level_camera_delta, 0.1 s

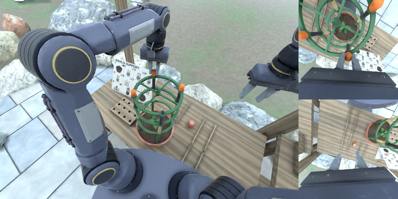R 364 346 259, 0 100 0, -96 0 28, 46. L 22 384 436, 0 100 0, -96 0 28, 21. Base. Camera 901, 0 81 58, 100 0 0

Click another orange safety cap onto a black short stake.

R500500500 L501505500500500500479
